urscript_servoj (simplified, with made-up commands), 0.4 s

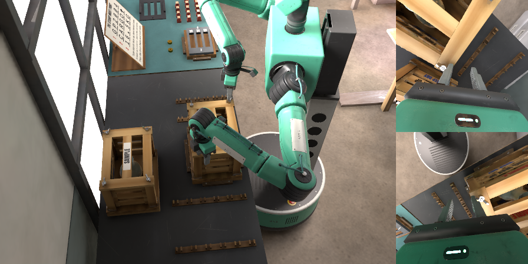R joints 113 -5 -95 116 -72 74 -57, 290 135 214, 1 1 -100, 8 100 1, 45. L joints 116 97 -104 126 95 -102 67, 373 484 214, -1 -1 -100, -59 80 0, 44. Torso joints 604. Base. Camera 272 1384 1472, 8 -63 -77, -99 -11 -2
right: servoj([1.9753, -0.0931, -1.6537, 2.0249, -1.2637, 1.2931, -0.9993])
right: rq_move(152)
left: servoj([2.0307, 1.6847, -1.8143, 2.2017, 1.6623, -1.7731, 1.1698])
left: rq_move(153)
set_torso([0.604])
set_base([0.000, 0.000, 0.0000])

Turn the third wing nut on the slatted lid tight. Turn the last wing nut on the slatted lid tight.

right: servoj([1.9798, -0.1641, -1.6347, 1.9944, -1.2564, 1.2923, -0.9588])
left: servoj([2.0027, 1.6061, -1.8162, 2.1375, 1.6609, -1.7362, 1.1797])
set_base([0.000, 0.000, -0.0002])
